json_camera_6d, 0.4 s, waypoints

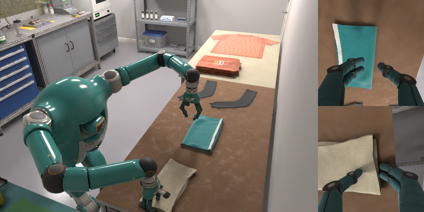R -20 397 1059, 9 78 62, -51 57 -64, 39, tips 0 -29 145, 12 27 146, -12 27 146. L 169 52 1388, 3 85 53, -91 -19 36, 30, tips 0 24 145, 12 -23 146, -12 -23 147. Base. Camera 1738, -3 -85 -53
{"right": {"position": [-0.020, 0.397, 1.059], "rotation": [0.856, 0.258, -0.447, -0.508, 0.574, -0.642], "gripper": 0.039, "thumb": [0.000, -0.029, 0.145], "index": [0.012, 0.027, 0.146], "middle": [-0.012, 0.027, 0.146]}, "left": {"position": [0.169, 0.052, 1.388], "rotation": [-0.403, 0.491, -0.772, -0.915, -0.189, 0.358], "gripper": 0.030, "thumb": [0.000, 0.024, 0.145], "index": [0.012, -0.023, 0.146], "middle": [-0.012, -0.023, 0.147]}, "base": [0.000, 0.000, 0.000]}

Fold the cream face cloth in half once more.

{"right": {"position": [-0.017, 0.397, 1.064], "rotation": [0.857, 0.260, -0.445, -0.507, 0.578, -0.640], "gripper": 0.028, "thumb": [0.000, -0.022, 0.146], "index": [0.012, 0.022, 0.146], "middle": [-0.012, 0.021, 0.147]}, "left": {"position": [0.170, 0.052, 1.387], "rotation": [-0.403, 0.491, -0.772, -0.915, -0.189, 0.358], "gripper": 0.030, "thumb": [0.000, 0.024, 0.145], "index": [0.012, -0.023, 0.146], "middle": [-0.012, -0.023, 0.146]}, "base": [0.000, 0.000, 0.000]}
